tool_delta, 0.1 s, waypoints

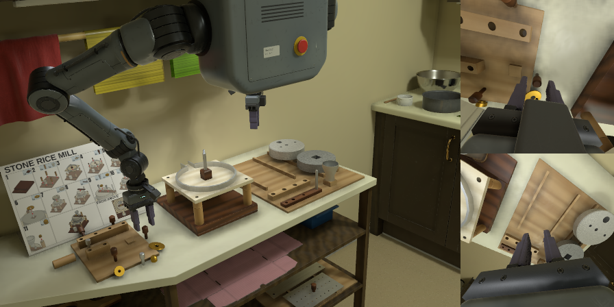R 61 534 1614, -1 100 0, 22 0 98, 28. L -327 718 1217, 0 100 -1, 80 0 60, 41. Base. Camera 776, -2 37 93, 100 6 0

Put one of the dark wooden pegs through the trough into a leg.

R500501500500500500500 L500500518500501502500 B500500500
